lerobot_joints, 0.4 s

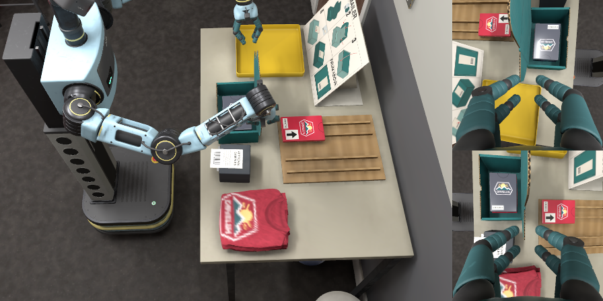R joints 73 21 -38 58 66 -103 24, 625 -166 1049, 9 35 -93, 99 0 10, 24, tips 19 -20 131, 19 20 131, -19 20 131, -19 -20 131. L joints 85 39 -70 71 96 -87 35, 597 176 1052, 11 -39 -92, -99 -7 -9, 23, tips 19 20 131, 19 -20 131, -19 -20 131, -19 20 131. Torso joints 707. Base. Camera 505 -997 2328, 0 48 -87, 100 -3 -2
{"right_j1.pos": 73.1, "right_j2.pos": 20.8, "right_j3.pos": -38.0, "right_j4.pos": 57.9, "right_j5.pos": 66.1, "right_j6.pos": -102.8, "right_j7.pos": 24.3, "right_grip.pos": 21, "right_thumb_x.pos": 18.5, "right_thumb_y.pos": -20.3, "right_thumb_z.pos": 130.6, "right_index_x.pos": 18.6, "right_index_y.pos": 19.8, "right_index_z.pos": 131.0, "right_middle_x.pos": -18.6, "right_middle_y.pos": 19.7, "right_middle_z.pos": 130.8, "right_ring_x.pos": -18.6, "right_ring_y.pos": -20.3, "right_ring_z.pos": 130.8, "left_j1.pos": 84.9, "left_j2.pos": 38.8, "left_j3.pos": -69.8, "left_j4.pos": 71.4, "left_j5.pos": 96.5, "left_j6.pos": -87.1, "left_j7.pos": 35.1, "left_grip.pos": 21, "left_thumb_x.pos": 18.6, "left_thumb_y.pos": 20.1, "left_thumb_z.pos": 130.9, "left_index_x.pos": 18.6, "left_index_y.pos": -19.6, "left_index_z.pos": 131.2, "left_middle_x.pos": -18.6, "left_middle_y.pos": -19.6, "left_middle_z.pos": 131.2, "left_ring_x.pos": -18.6, "left_ring_y.pos": 19.6, "left_ring_z.pos": 131.2, "t1.pos": 706.9, "forward.pos": 0.0, "left.pos": 0.0, "turn_left.pos": 0.0}

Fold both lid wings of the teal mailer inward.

{"right_j1.pos": 73.0, "right_j2.pos": 20.8, "right_j3.pos": -38.3, "right_j4.pos": 58.5, "right_j5.pos": 65.6, "right_j6.pos": -102.6, "right_j7.pos": 24.6, "right_grip.pos": 22, "right_thumb_x.pos": 18.5, "right_thumb_y.pos": -20.6, "right_thumb_z.pos": 130.8, "right_index_x.pos": 18.6, "right_index_y.pos": 19.9, "right_index_z.pos": 130.4, "right_middle_x.pos": -18.6, "right_middle_y.pos": 20.2, "right_middle_z.pos": 131.2, "right_ring_x.pos": -18.6, "right_ring_y.pos": -21.1, "right_ring_z.pos": 131.1, "left_j1.pos": 87.5, "left_j2.pos": 28.3, "left_j3.pos": -71.7, "left_j4.pos": 58.5, "left_j5.pos": 93.4, "left_j6.pos": -88.3, "left_j7.pos": 29.1, "left_grip.pos": 21, "left_thumb_x.pos": 18.6, "left_thumb_y.pos": 19.8, "left_thumb_z.pos": 131.0, "left_index_x.pos": 18.6, "left_index_y.pos": -19.9, "left_index_z.pos": 131.3, "left_middle_x.pos": -18.6, "left_middle_y.pos": -19.9, "left_middle_z.pos": 131.3, "left_ring_x.pos": -18.6, "left_ring_y.pos": 19.9, "left_ring_z.pos": 131.3, "t1.pos": 707.0, "forward.pos": 0.1, "left.pos": 0.2, "turn_left.pos": 0.0}
